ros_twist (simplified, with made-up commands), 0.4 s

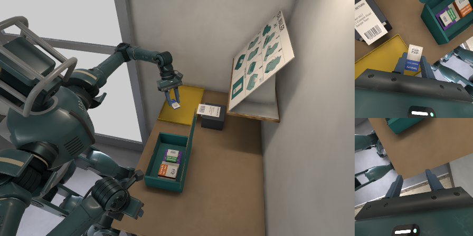R 375 -218 934, 6 20 -98, 97 -26 0, 60. L 430 307 946, 26 -33 -91, -78 -62 0, 34. Base. Camera 565 -461 1637, -10 69 -72, 99 15 0

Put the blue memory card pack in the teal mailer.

right_twist: {linear: {x: 0.000, y: 0.000, z: 0.000}, angular: {x: 0.00, y: 0.00, z: 0.00}}
right_gripper: {position: 0.060}
left_twist: {linear: {x: -0.055, y: -0.255, z: -0.015}, angular: {x: -0.02, y: 0.00, z: -1.24}}
left_gripper: {position: 0.026}
cmd_vel: {linear: {x: 0.000, y: 0.000}, angular: {z: 0.000}}
